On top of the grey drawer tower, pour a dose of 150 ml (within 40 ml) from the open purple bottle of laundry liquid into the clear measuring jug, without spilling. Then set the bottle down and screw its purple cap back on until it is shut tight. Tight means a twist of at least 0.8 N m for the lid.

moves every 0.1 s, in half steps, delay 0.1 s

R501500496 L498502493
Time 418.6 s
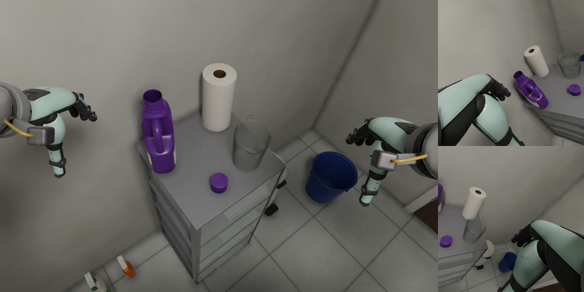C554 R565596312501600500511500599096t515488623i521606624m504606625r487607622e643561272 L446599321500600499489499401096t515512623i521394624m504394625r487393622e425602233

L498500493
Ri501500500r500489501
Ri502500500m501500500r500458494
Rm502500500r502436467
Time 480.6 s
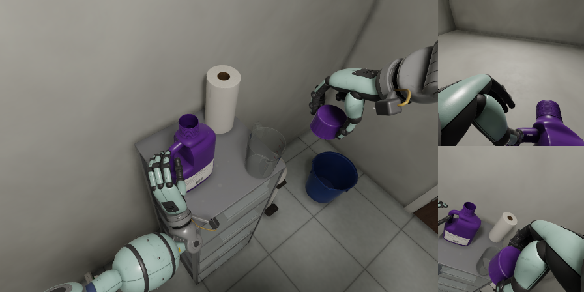C554 R559598340500600500454500589051t516511625i524577625m506576625r490544555e647574297 L479655350491480597542588522040t515481624i521426625m504426625r487425622e439652258

Li500499500
L499498489495502496500t500503500i500497500m500497500r500497500
L498496480489506490500t500502500i500498500m500498500r500498500
L496496475482510483500t500505500i500495500m500495500r500495500
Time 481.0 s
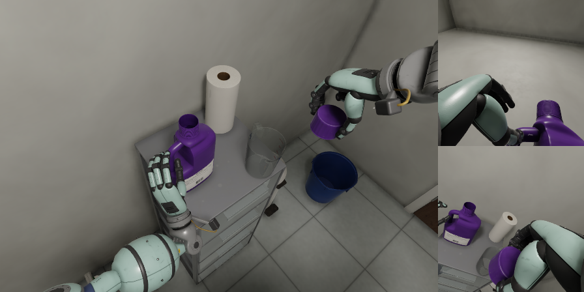C554 R559598341500600500454500589051t516511625i524577625m506576625r490544555e647575297 L479655349492484598546587518044t515482624i521424625m504424625r487423622e438651256

L494498475477514480500t500501500i500499500m500499500r500499500
L491500484476516479500t500504500i500496500m500496500r500496500
L487502495476516479500t500501500i500499500m500499500r500499500
L485504501474516478500t500505500i500496500m500496500r500495500
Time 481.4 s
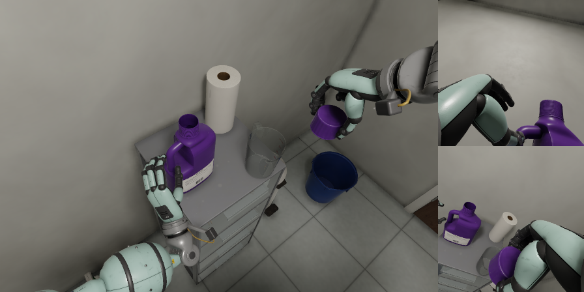C554 R559598340500600500454500589051t516511625i524577625m506576625r490544555e647575297 L477656346502503600560580497050t515485624i521420625m504420625r487420622e431641253

L484506503474516478500t500501500i500499500m500499500r500499500
L482510504478518478500t500504500i500496500m500496500r500496500
L479514506482518479500t500501500i500499500m500499500r500499500
L484512503486514485500t500505500i500496500m500496500r500496500
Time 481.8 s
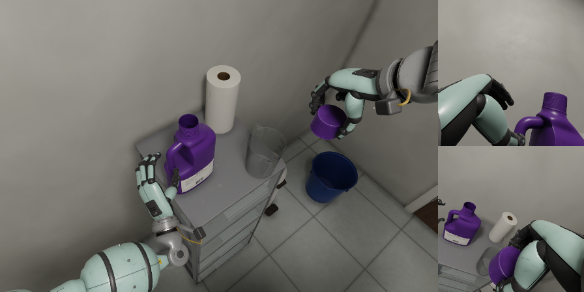C554 R559598340500600500454500589051t516511625i524577625m506576625r490544555e647575297 L474659348516518597570567476056t515489625i521417625m504417625r487417622e426630251

L491506501492510493500t500507500i500494500m500494500r500493500
L496504501498508495500t500510500i500490500m500490500r500490500
L499506502498506495500t500511500i500489500m500489500r500489500e506530489
L497506501498506495500t500512500i500489500m500489500r500489500e508548471
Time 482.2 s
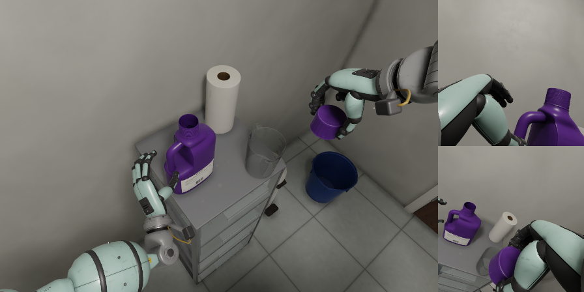C554 R559598341500600500454500589051t516511625i524577625m506576625r490544555e647575297 L473660349524521595572562468075t515498625i521408625m504408625r487407622e425627249

L487506495497504497500t500511499i500489500m500489500r500490500e510552459
L485502495497504497500t500511498i500491499m500489500r500489500e511548462
L486502497497504497500i500494499e512548464
L485506499496506494500t500501500i500501500m500499500r500499500e517558455
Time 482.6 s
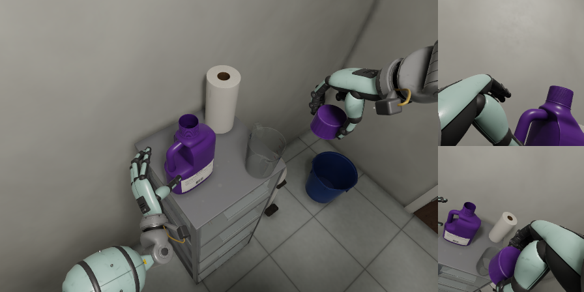C554 R559598340500600500454500589051t516511625i524577625m506576625r490544555e647574297 L472662349528523593573558464096t515510624i521397625m504396625r487395622e425631242

L482510502493512489500t500501500i500497499m500499500r500499500e528578436
L478516503491516484500t500503499i500496498m500498500r500499499e543596424
L473520505489520482500t500505498i500494497m500495498r500495498e555602432
L472522507488522481500t500506497i500494497m500495498r500496498e562596456
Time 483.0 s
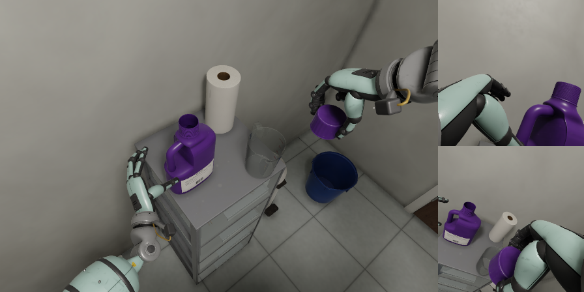C554 R559598340500600500454500589051t516511625i524577625m506576625r490544555e647575297 L469666351542526587573547451096t515514622i521393623m504393625r487392621e433648223

L475524511488526479500t501502498i500497498e563588482
L480524514491528478500t500503499i500497499m500498499r500498499e564582505
L485526514494530479500t500499500i500499500e567582525
L490528511496532480500t500502499i500498499m500499499r501498499e565576544
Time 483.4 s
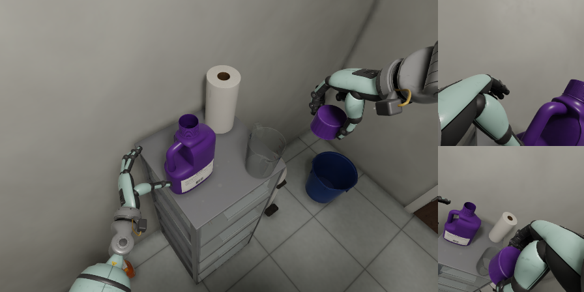C554 R559598340500600500454500589051t516511625i524577625m506576625r490544555e647574297 L465671354560525576569533436096t515517621i521389621m504389623r487389620e444662217

L496526511500534481500t500500499i500501500r501499499e543550559
L498528512500532481500t500503498i500499499m500499499r500499499e515522568
L495526513502532482500i500498498m500497498r500497498e496504575
L494526513502532482500t500504498i500496498m500496498e487494580
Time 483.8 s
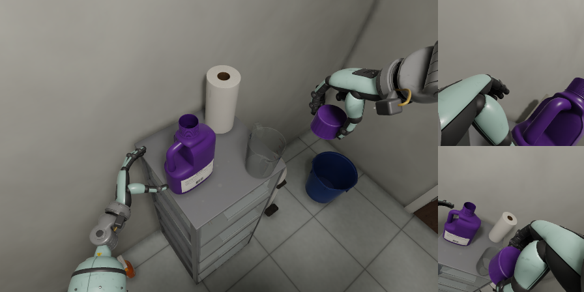C554 R559598340500600500454500589051t516511625i524577625m506576625r490544555e647575297 L465677357581513557554523419096t515519619i521388621m504388622r487387618e454673227

Rt502513499i499494500m501494499 L494522513502530482500m500496498r500496498
L497520509501526485500t500505497i500494496m500494496r500494496
L500516506499522489500t501508495i500492494m500492494r500492494
L499510504499516491500t500509494i500490493m500491493r500492493
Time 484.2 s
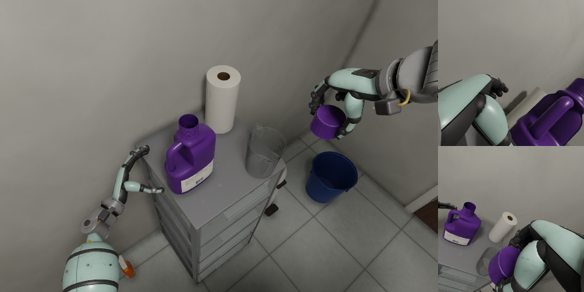C554 R559598341500600500454500589051t517511625i524577626m507576626r490544555e647574297 L464681359592502540539519410096t515524617i521382617m504381618r487381614e453672239

L500506500500508494500t498506496i500493495r500493495
L501502498t500504496r500496497
L501500496500500500500t500502498
hold
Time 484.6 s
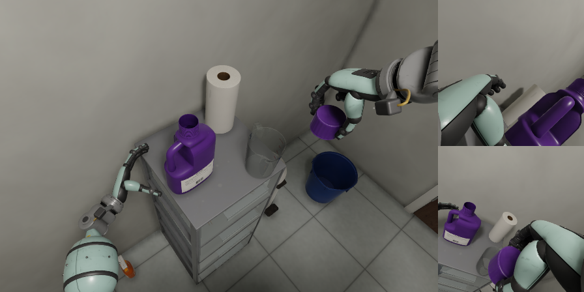C554 R559598340500600500454500589051t517511625i524577626m507576626r490544555e647574297 L464682359593500537536518408096t515532611i521375612m503375613r487374609e453672242

Rt500513499i499494499
L503498492500496500500
L506498483500490500500
L512498470500480500500
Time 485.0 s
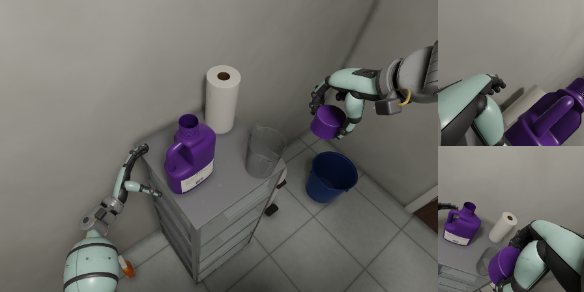C554 R559598341500600500454500589051t516511625i524577626m507576626r490544555e647574297 L464682358592500540539518410096t515532611i521375612m503375613r487374609e454673238

L517498457500472500500
L523498457500468500500
L530498468500468500500i500501501
L537498491503474499500t500498501r500502502
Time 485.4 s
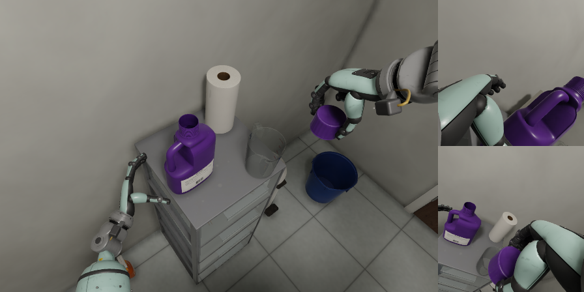C554 R559598340500600500454500589051t516511625i524577626m507576626r490544555e647574297 L469682351581501559558517420096t515532611i521375612m503375613r487374609e461678223

L545502517501484498500t500496503i500504502m501502501r500505504
L547502535500492500500t500499501i500503502r500501501
L545502536t500496503i500504503m500505504r500503502
L540500531t500494504i500506505m500507506r500505504
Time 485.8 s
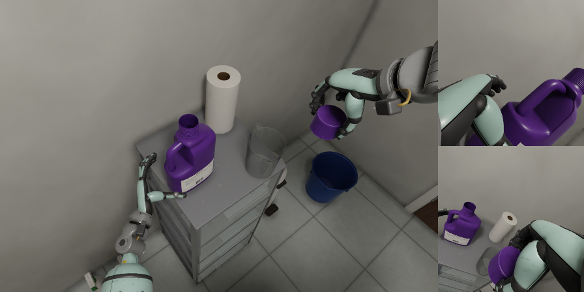C554 R559598341500600500454500589051t516511625i524577626m507576626r490544555e647574297 L478683358576500565564518425096t515529613i521379614m504377614r487377611e468682225

L535500527t500490506i500509506m500510507r500510507
L528500522t500491505i500511507m500511507r500511507
Rt499513499 L525498519t500493504i500506504m500505504r500506503
L519500513i500505503m500504503r500505503
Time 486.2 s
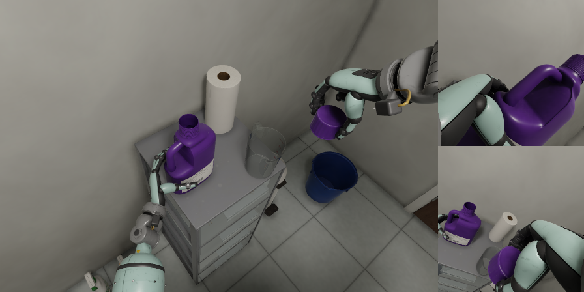C554 R559598340500600500454500589051t516511625i524577626m507576626r490544555e647574297 L485683363576500565564518425096t515519619i521389621m504388623r488388619e470683231

L514500509t500496502i500504501m500502500
L509500503501500498500t501492501i500511503m500506501r500507503
Lt501480504i499517505m500509501
Lt501491502i499510503m500505501
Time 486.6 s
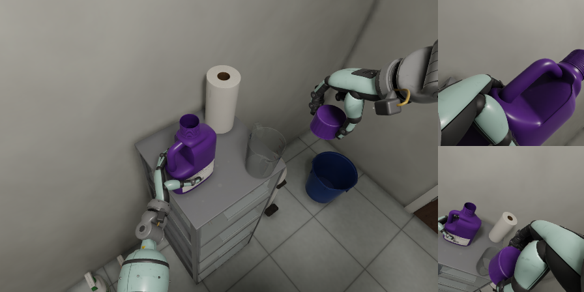C554 R559598340500600500454500589051t515511625i524577626m507577626r490544555e647574297 L487683365576500565564518426096t515509622i521396624m504394624r488394621e472684232

Lt500495501
Lt501481502i499517503m500505501
L503498497500500500500t502469502i499522503m500509501
Li499522503
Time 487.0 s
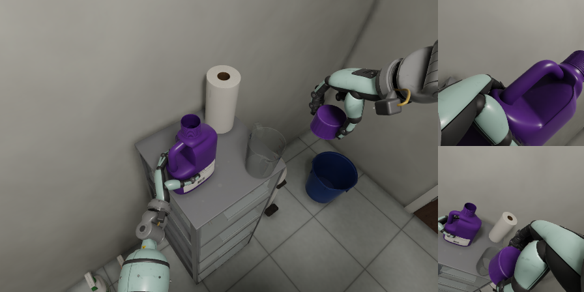C554 R559598340500600500454500589051t515511625i524577626m507577626r490544555e647574297 L487683365576500565564517426088t516503624i521399625m504400625r488395622e472684232

Lt501462500i499532502m500515501r500503500
L501498498t500460499i499533502m500514500r500507500
Lt501454498i500539498m500520499r500510500
Rt502513499m499494499 Lt501453497r500511500
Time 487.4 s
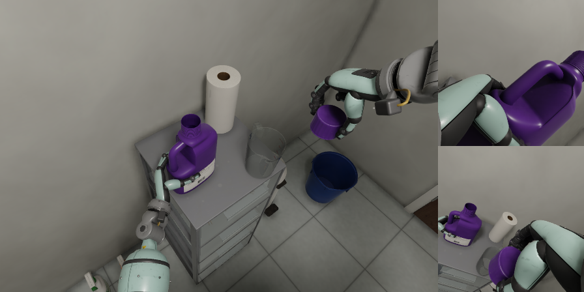C554 R559598341500600500454500589051t515511625i524577626m507577626r490544555e647574297 L487683365576500566565517426084t516502625i521401625m504403625r488402622e471684232

L501496496r500511500
L501490496r500509500
L503480497
L503470499
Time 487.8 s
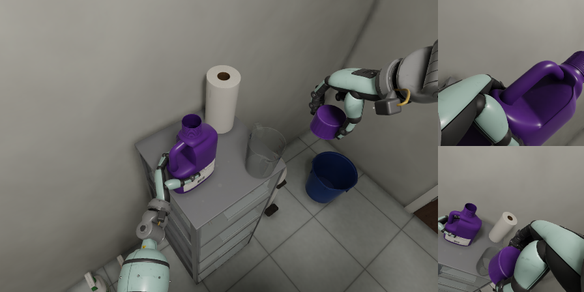C554 R559598341500600500454500589051t516511625i523577626m506576626r490544555e647574297 L487682365576500565564517425084t513501625i521402625m504404625r487406621e470684232

L503460499
L503454497t507453497
L503450497t511453497i499535498
L503454497
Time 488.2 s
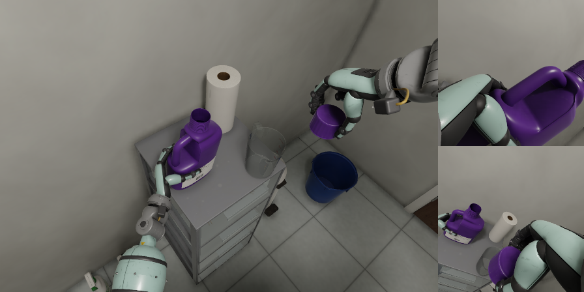C554 R559598341500600500454500589051t516511625i523577626m506576626r490544555e647574297 L488675366576501565564517425084t510502625i521402625m503404625r487405621e464680232

Rt500513498i500494499 L503462497
L503472497503500499500t510453497
L501480496
hold
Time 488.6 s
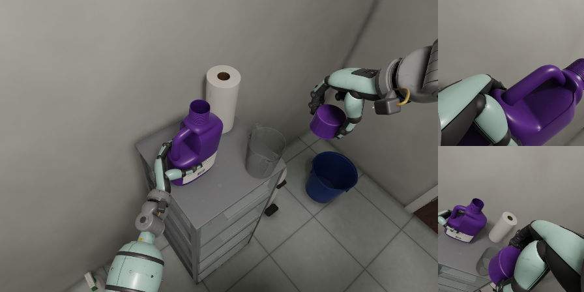C554 R559598341500600500454500589051t516511624i524577625m506576626r490544555e647574297 L488670366576500565564517425084t512502625i520402624m503404626r487406621e460678233

hold
Lt510453497
hold
hold
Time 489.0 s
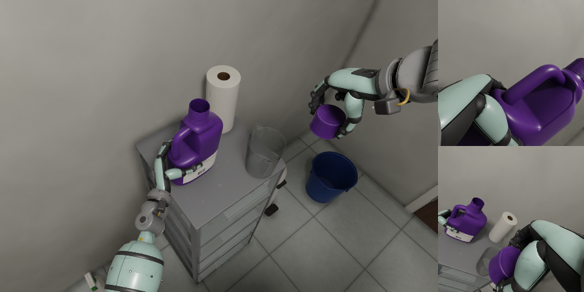C554 R559598341500600500454500589051t516511624i524577625m506576626r490544555e647574297 L488670366576500565564517425084t513502625i520402624m503404626r487406621e460678232

L500492494
hold
L499492496503500499500
L501492496
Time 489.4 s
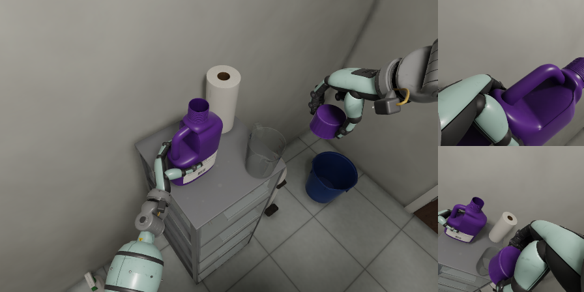C554 R559598341500600500454500589051t516511624i524577625m506576626r490544555e647574297 L488669366576500565564517425084t514502625i520402624m503404626r487407621e460678232

hold
Rt499513499
L502492494502494501500
L504490495501490503500
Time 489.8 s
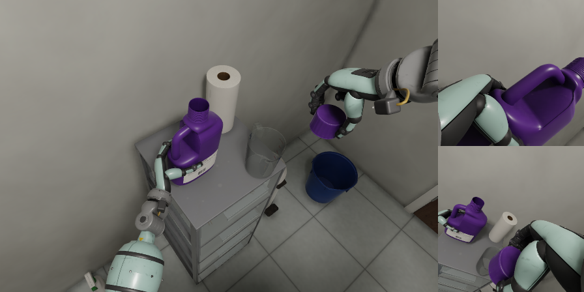C554 R559598341500600500454500589051t515511624i524577625m506577626r490544555e647574297 L488669366575500567566518427084t514502625i520402624m503404626r487407621e461678232

L508490496503484503500t508454497r500508501
L511488498503480503500
L515486499502476505500
L515486499504472508500
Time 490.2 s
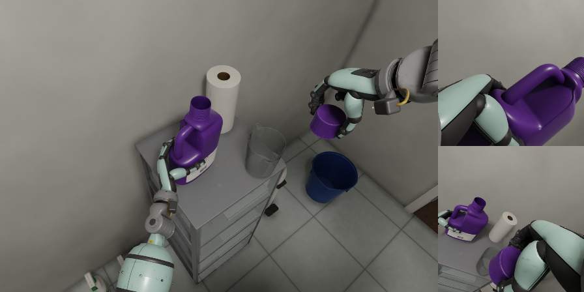C554 R559598341500600500454500589051t515511624i524577625m506577626r490544555e647574297 L490668367564502577575521437084t515502625i519402624m503405626r486407622e467682232

L515486499504468508500
L516486497504468508500t506454497r501507501e595538526
Rt502513499m500493498 L518484498504470508500e602532531
L517486500502470507500e605526534
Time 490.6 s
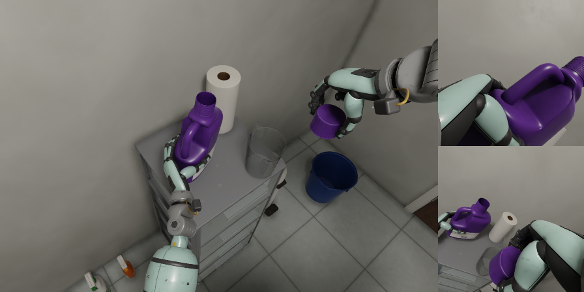C554 R559598341500600500454500589051t515511624i524577625m506577626r490544555e647575297 L493667368545504589586527456084t515502625i519402624m503405626r486407622e485689232

L518486502504470508500e602518537
L516488501505470510500t506455498r501506500e588512539
L516488501506474515500e567506538
L516488501506476519500e540500537
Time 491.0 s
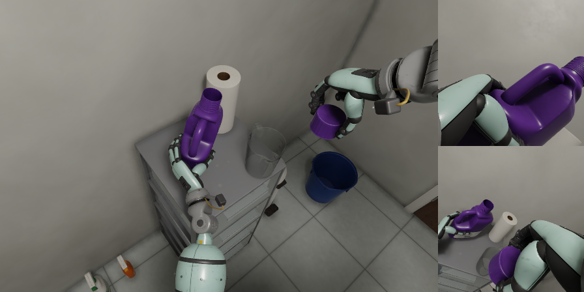C554 R559598341500600500454500589051t516511624i524577625m506576626r490544555e647575297 L495665370524505597591535476084t515502625i519402624m503405626r486407622e503692236

L515490499507484523500e500498536
L513490498507490528500t505455498e467496533
L511492498509492530500e447494537
L511490499508492532500e442490539
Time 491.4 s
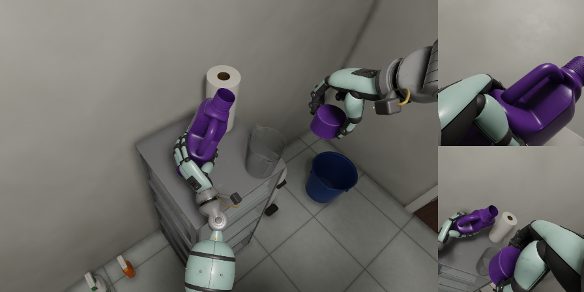C554 R559598341500600500454500589051t516511624i524577625m506576626r490544555e647575297 L498665371513504599584553487084t515503625i519403624m503405626r486407622e498691238

L511492499508494532500e443488542
L511494499508494532500t503455498r501506501e450486542
L511494499508494532500e465488541
L509494499508492532500
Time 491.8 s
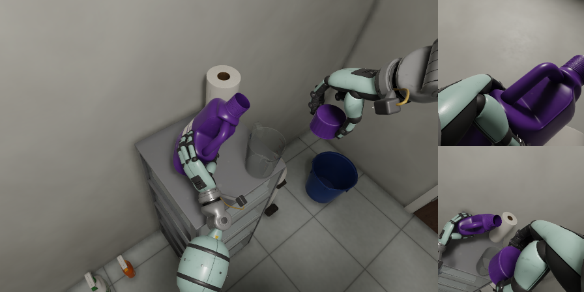C554 R559598341500600500454500589051t516511624i524577625m506576626r490544555e647574297 L500665372507502600570571494084t516503625i519403624m503405626r486408622e488689243

L511494499508492532500
L511494499506494532500t501455498i501535498r501505500
L510494497506494532500
L507492498507494534500
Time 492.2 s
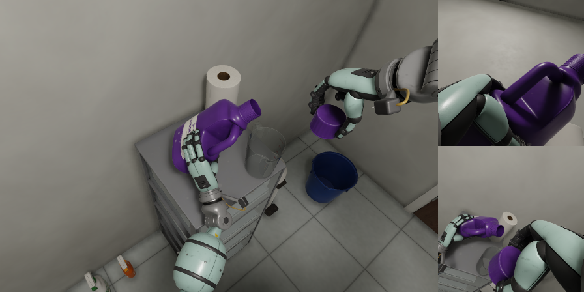C554 R559598341500600500454500589051t516511624i524577625m506576626r490544555e647575297 L502665372502499600552585500084t516503625i519403624m503406626r486408622e484688246

L505490498505496534500t499455498
L501488496504498533500
L498488495502498530500
Rt499513499 L495486496501498528500
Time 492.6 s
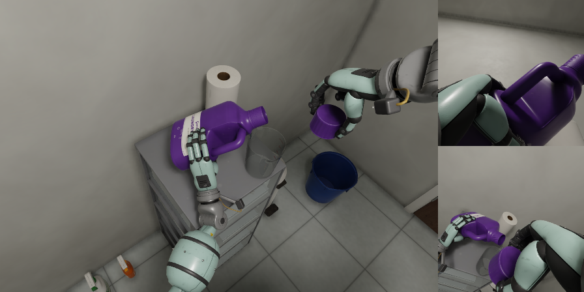C554 R559598341500600500454500589051t516511624i524577625m506576626r490544555e647574297 L502664373500497600532595503084t516503625i519403625m503406626r486408622e478686247

L493488496500500525500
L494488494500500523500t498455498i501535498m502516498
L496488494500500519500
L498488495501500515500
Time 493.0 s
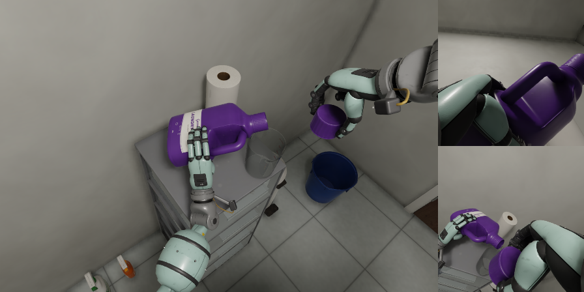C554 R559598341500600500454500589051t515511624i524577625m506576626r490544555e647575297 L501663373500499600516599501084t516503625i520403625m504406626r487408622e472683247

L498490493502500513500
L500490494501500509500
Rt501513499 L499492496501500504500
L499492496
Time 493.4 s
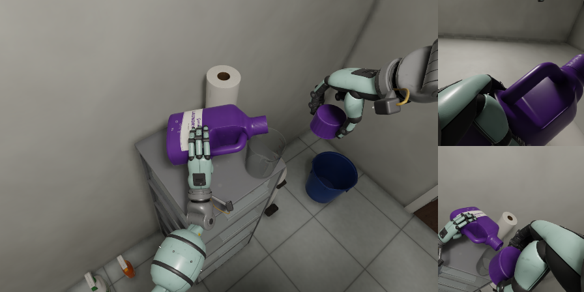C554 R559598341500600500454500589051t515511624i524577625m506576626r490544555e647575297 L500662373500499600511599501084t515504625i521404625m504406626r487408622e470682247

hold
hold
L500490494502498505500t498455498i501534498r501505500
L499488491501498509500
